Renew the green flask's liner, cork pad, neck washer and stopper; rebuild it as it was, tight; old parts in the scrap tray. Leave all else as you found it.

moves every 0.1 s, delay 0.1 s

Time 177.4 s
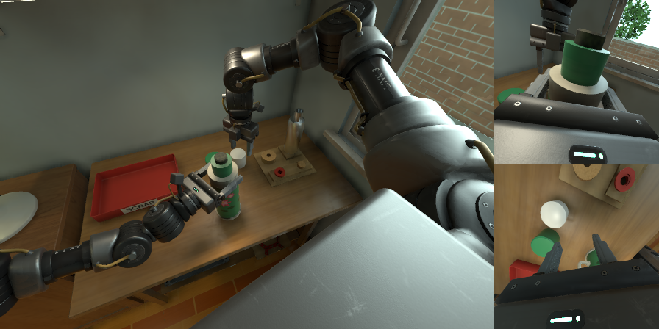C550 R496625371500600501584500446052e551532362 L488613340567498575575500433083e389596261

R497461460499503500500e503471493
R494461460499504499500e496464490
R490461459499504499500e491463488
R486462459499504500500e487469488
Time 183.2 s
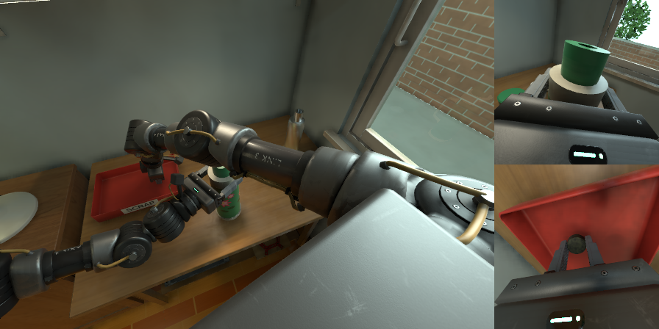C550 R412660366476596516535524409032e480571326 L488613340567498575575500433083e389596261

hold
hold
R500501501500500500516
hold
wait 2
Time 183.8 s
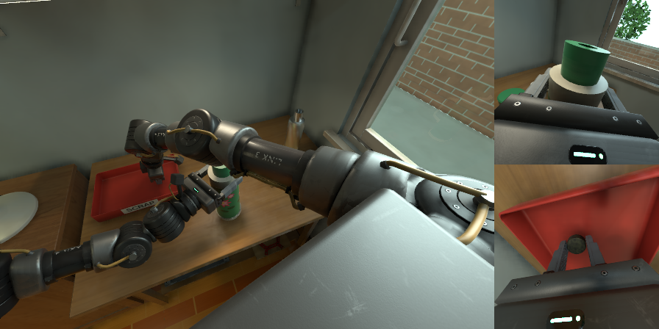C550 R412660366476596516535524410048e480571326 L488613340567498575575500433083e389596261

hold
hold
R501496500
R504487498
R508474496499503499526
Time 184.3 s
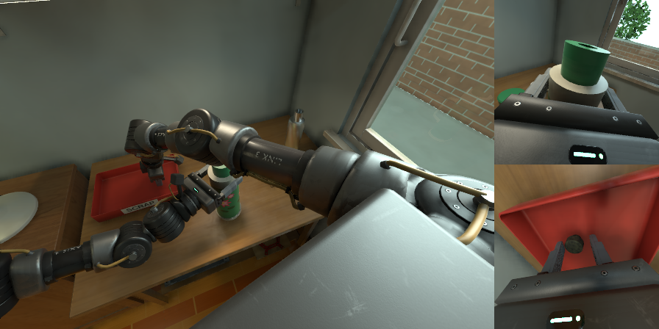C550 R413659366476596516535524409048e482568329 L489613340567498575575500433083e389596261

R514462493497507499500
R520455490495511499500
R526453488494513498500
R530456487494513498500e528462523
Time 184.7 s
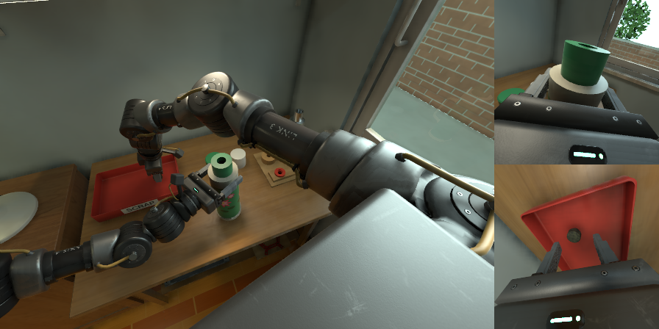C550 R419643362478596515524520405074e492552341 L488613340567498575575500433083e389596261

R532457486495512498500
R535458486495511498500
R537461485495511498500
R538462485495511497500e531467512
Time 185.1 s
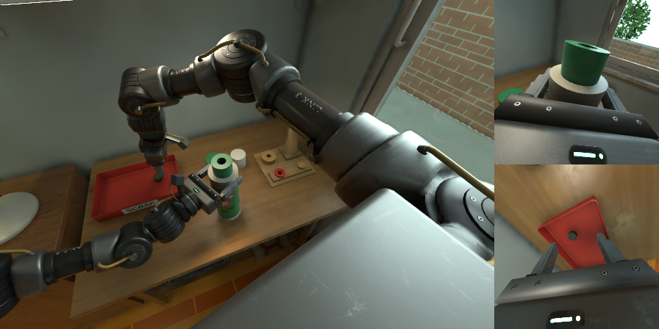C550 R433625356483598512508514401074e505539349 L488613340567498575575500433083e389596260

R539463484495511497500e530461507
R541465484495511497500e531459504
R543467483495511497500e533462503
R544470483496512497500e533463500
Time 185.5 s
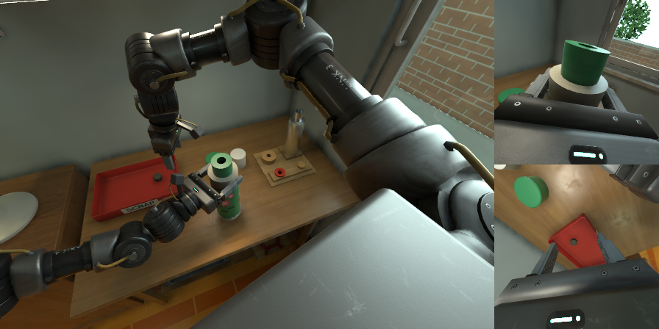C550 R450609349487599509493508401074e518522352 L489613340567498575575500433083e389596261

R546473482496513497500e535468500
R548476481495514496500e536470498
R549481481495515496500e536473497
R546488482495516495500e532482499
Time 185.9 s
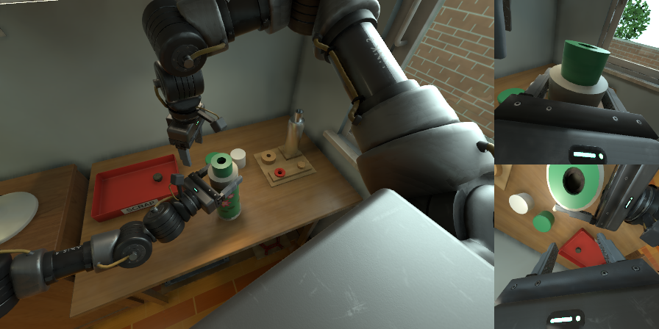C550 R469598342492599506475504403074e533510351 L488613340567498575575500433083e389596260

R539497485495517495500e524494502
R527507490495516495500e514503504
R514516495496512496500e503509505
R506521498497507498500
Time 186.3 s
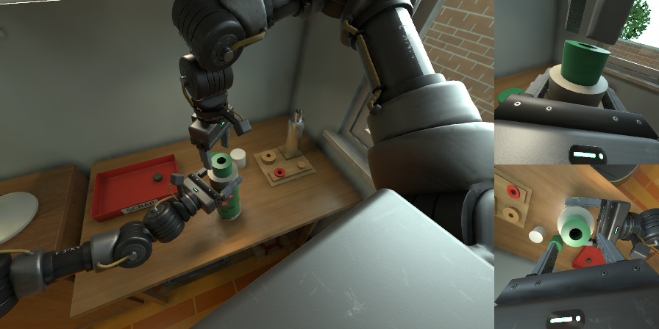C550 R483597336498600501454500411074e540509353 L488613340567498575575500433083e389596260

R502521500499503499500
R500515501
hold
hold
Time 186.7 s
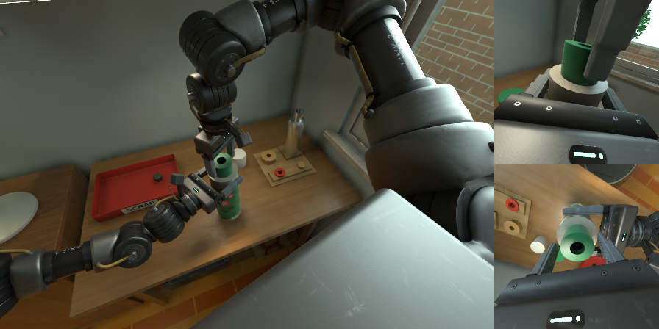C550 R484604336500600500450500413074e539514354 L488613340567498575575500433083e389596260

hold
R500501501
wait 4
R500500500500500500460
R500500500500500500460
R500500501500500500460
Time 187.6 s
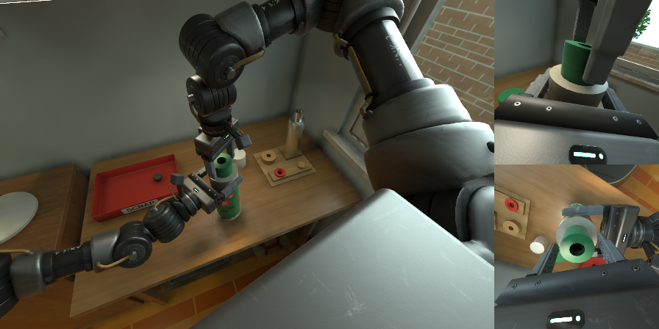C550 R484604335500600500450500413074e539514354 L488613340567498575575500433083e389596260

hold
R500501501499500500460
R500501501500500500490
R500501501500496500490
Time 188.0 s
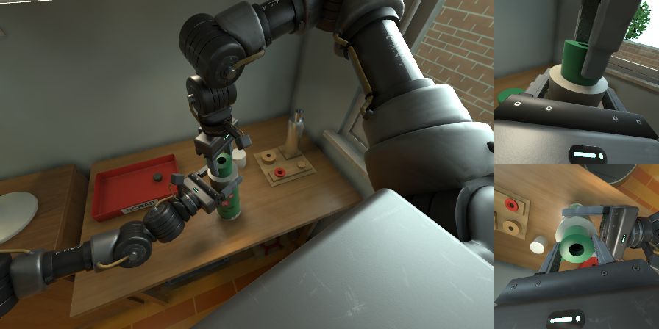C550 R484604335500600500450500413055e539514355 L488613340567498575575500433083e389596261

R500501501499477500490
R500501502500456500500e499496498
R500501501500445500500
R500501501500443500500
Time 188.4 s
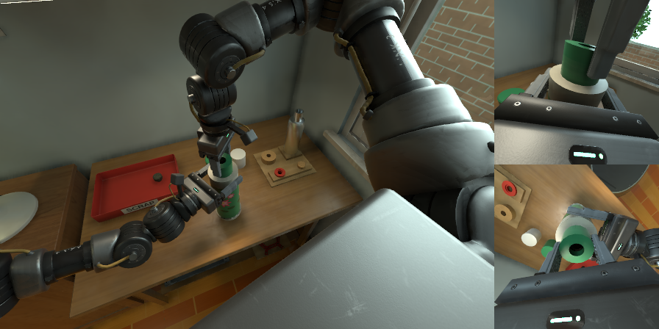C550 R484604335499600500489500401055e539513354 L488613340566498575575500433083e389596261

R500501502500442499500e497496497
R500501502500442499500
R500501502500442500500
R500501502500443500500e498495497
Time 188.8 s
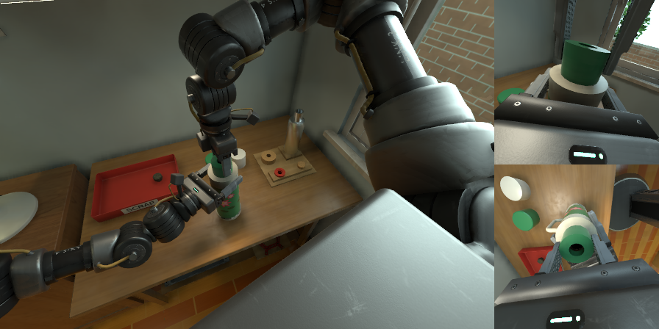C550 R484604335500600500567500426055e538511354 L488613340567498575575500433083e389596261

R500501502500443500500
R500501501501443500500
R500501502501443500500
R500501502500443500500e499494497
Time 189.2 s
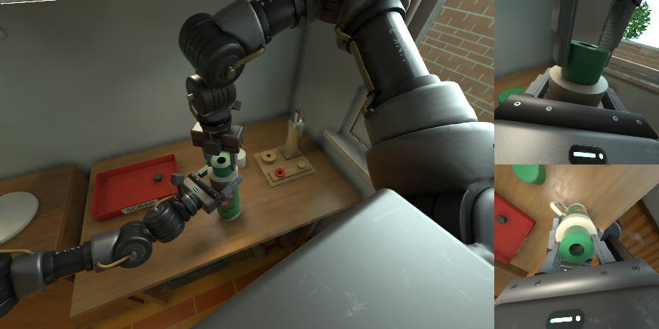C550 R484604335500600500600500499055e538510353 L488613340567498575575500433083e389596261

R500501502500443500500
R500501502501442500500
R499501502501443500500
R499501502500443500500e499494497
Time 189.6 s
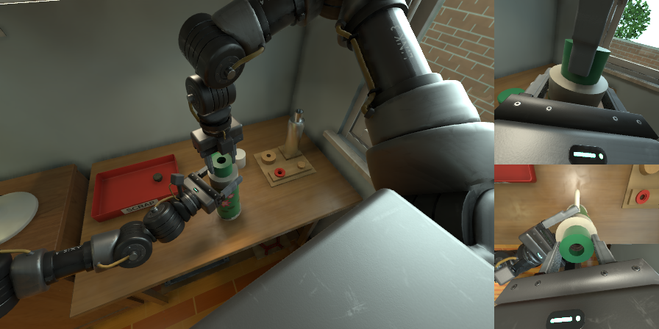C550 R484604335500600500568500573055e538508352 L488613340567498575575500433083e389596261

R499501502500443500500
R499501502500443500500
R499501502500442501500
R500501502500442501500e500494496
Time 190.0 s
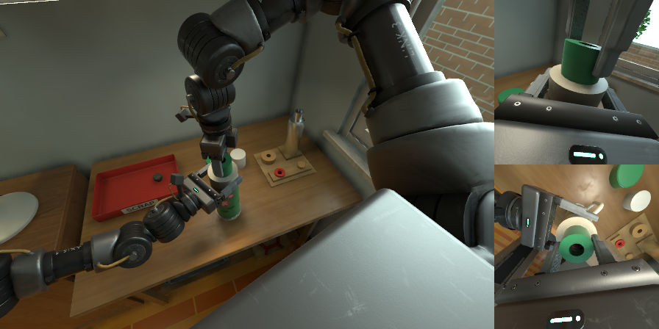C550 R484604335501600500493500600055e537506351 L488613340566498575575500434083e389596261

R500501501500443501500
R499501501500443500500
R499501502500443500500
R499501502500442500500e500496498
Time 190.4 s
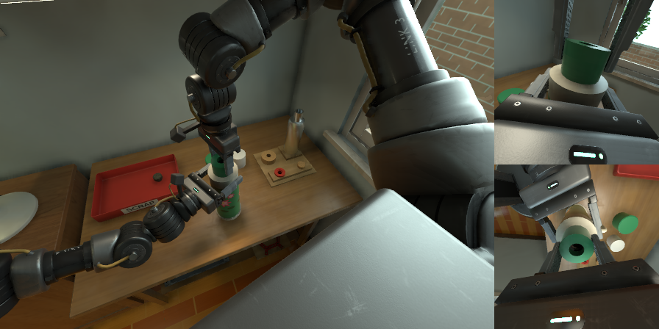C550 R484604335500600500422500562055e537504349 L488613340567498575575500433083e389596261

R500501501500442501500
R499501501500447500510
R499501502500466500500
hold
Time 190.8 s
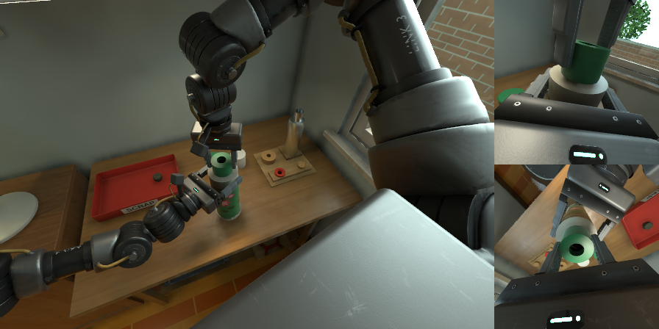C550 R484604335500600500401500489062e536503349 L488613340567498575575500433083e389596261

hold
R500500500500503500500
R500500500500522500500e500498499
R500500501500544500500
